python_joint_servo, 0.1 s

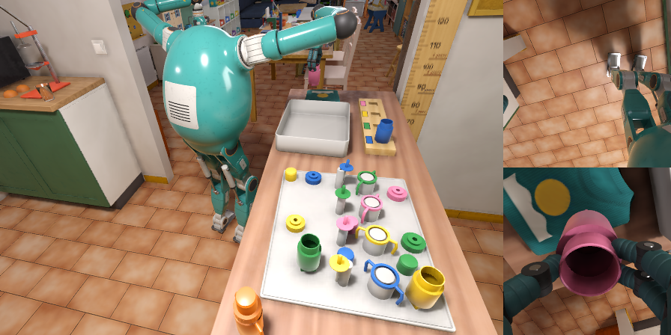R joints 91 90 -72 114 -76 87 45, 406 -332 1026, 1 1 -100, -100 1 -1, 35, tips 0 -26 144, 12 26 146, -12 27 146. L joints 95 101 -63 125 -65 96 -42, 330 331 1097, 0 -1 -100, 0 -100 1, 126, tips 0 75 145, 12 -74 147, -12 -74 147. Torso joints 476. Base. Camera -920 -852 1475, 64 47 -61, 55 -84 -6
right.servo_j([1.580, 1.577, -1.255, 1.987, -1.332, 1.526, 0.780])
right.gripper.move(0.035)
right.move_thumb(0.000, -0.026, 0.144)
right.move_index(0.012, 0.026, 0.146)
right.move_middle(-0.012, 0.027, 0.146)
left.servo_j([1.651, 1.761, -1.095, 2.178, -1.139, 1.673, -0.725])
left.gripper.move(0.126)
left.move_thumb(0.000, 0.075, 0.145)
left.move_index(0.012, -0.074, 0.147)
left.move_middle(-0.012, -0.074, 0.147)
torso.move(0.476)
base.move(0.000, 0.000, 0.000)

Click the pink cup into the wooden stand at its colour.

right.servo_j([1.580, 1.577, -1.255, 1.985, -1.332, 1.526, 0.778])
right.gripper.move(0.021)
right.move_thumb(0.000, 0.010, 0.127)
right.move_index(0.012, -0.004, 0.134)
right.move_middle(-0.012, -0.004, 0.134)
